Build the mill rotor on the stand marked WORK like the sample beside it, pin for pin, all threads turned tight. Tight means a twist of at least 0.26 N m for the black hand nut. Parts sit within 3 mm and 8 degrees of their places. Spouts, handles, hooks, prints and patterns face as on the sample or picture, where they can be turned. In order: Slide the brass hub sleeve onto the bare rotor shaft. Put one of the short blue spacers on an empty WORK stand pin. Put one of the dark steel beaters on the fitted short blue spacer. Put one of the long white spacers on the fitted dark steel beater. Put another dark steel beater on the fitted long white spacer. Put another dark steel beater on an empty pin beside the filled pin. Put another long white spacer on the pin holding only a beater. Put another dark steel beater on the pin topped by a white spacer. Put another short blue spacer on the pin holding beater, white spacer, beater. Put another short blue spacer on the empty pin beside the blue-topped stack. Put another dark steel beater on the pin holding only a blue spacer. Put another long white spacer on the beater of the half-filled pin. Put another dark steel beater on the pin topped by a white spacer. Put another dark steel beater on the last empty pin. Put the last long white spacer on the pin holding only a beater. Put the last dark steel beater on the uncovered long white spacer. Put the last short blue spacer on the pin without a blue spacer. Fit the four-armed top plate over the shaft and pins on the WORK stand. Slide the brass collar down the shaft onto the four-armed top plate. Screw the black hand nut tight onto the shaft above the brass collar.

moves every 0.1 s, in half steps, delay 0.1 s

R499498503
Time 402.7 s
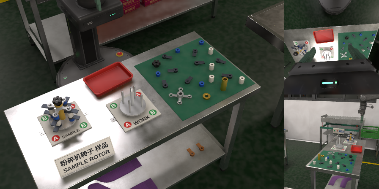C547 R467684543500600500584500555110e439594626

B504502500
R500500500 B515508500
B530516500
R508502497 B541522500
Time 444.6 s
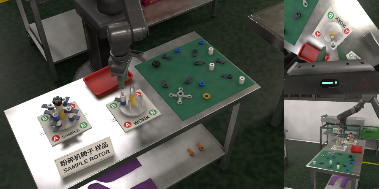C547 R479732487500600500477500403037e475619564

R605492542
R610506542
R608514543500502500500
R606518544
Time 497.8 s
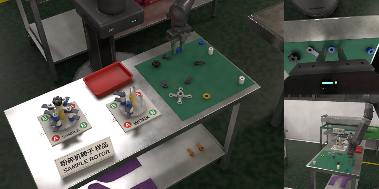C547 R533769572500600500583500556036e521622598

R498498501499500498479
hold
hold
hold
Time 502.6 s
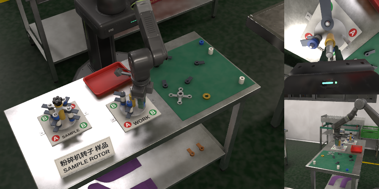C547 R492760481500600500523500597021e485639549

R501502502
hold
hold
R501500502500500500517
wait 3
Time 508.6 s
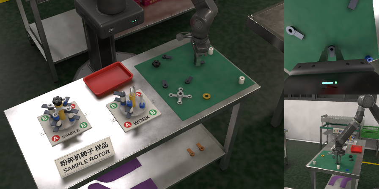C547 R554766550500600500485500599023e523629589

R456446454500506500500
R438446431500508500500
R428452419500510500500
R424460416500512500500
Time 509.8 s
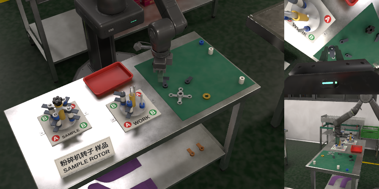C547 R507743497501600500513499599023e489624565

R424484416500512500500
R436490431501510502500
R456494454498510501500
R479496476498506501500
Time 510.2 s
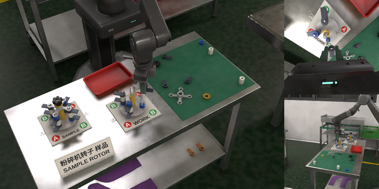C547 R493741482501600501522499598023e482629556

R493496492
R500498500
hold
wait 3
R501498504
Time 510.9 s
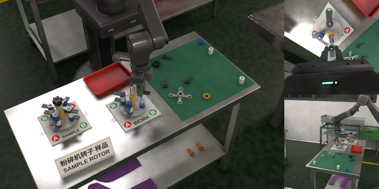C547 R492741480500600500522500597023e482629556

hold
R501498504
hold
hold
R501506502
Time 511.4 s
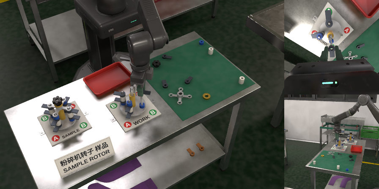C547 R493741481500600500522500597023e482629556

R500514500
R498518501
R499520503
R501530502
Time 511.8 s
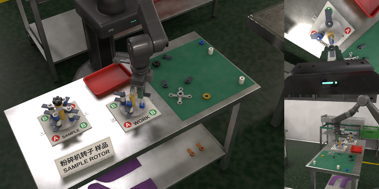C547 R492745481500600500522500597023e482631554

R501538502
R501538502
R499530503
R501524502
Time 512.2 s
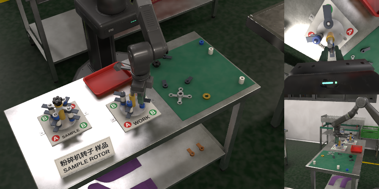C547 R492754481500600500522500597023e484635551

R501524502
R501518502
R501508502
hold
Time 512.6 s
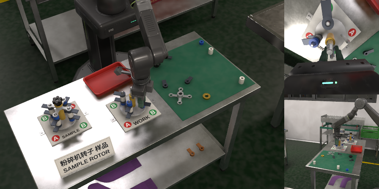C547 R493758481500600500522500597023e484638550

hold
R499500503500500500513
hold
hold
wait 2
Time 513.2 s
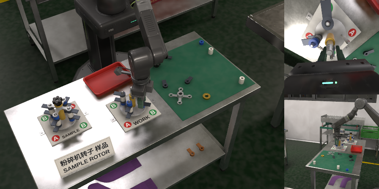C547 R492758481500600500522500597036e484638549

hold
R501488502
R501472502
R501446502
R500418500
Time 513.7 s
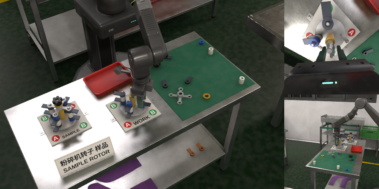C547 R492754481500600500522500597036e483634552

R515412506
R539430516
R569456529
R593478537
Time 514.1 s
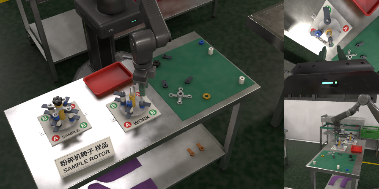C547 R498738483500600500522500597036e486627559

R607494541
R612504542
R610510542
R608514543
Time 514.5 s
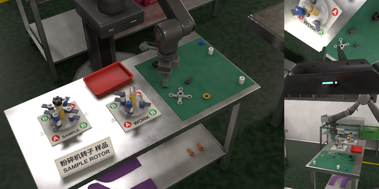C547 R522737492500600500522500597036e498628565

R610516542
R610518542
R607520541
R605522542
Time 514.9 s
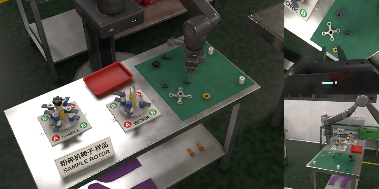C547 R550742502500600500522500597036e511633569

R605524542
R607526541
R607528539
R605530540
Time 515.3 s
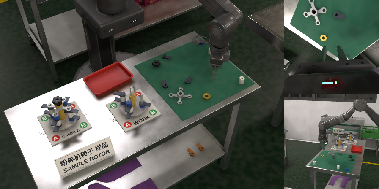C547 R574748511500600500523500597036e524643574

R600532539
R597534536
R578532530
R550526521
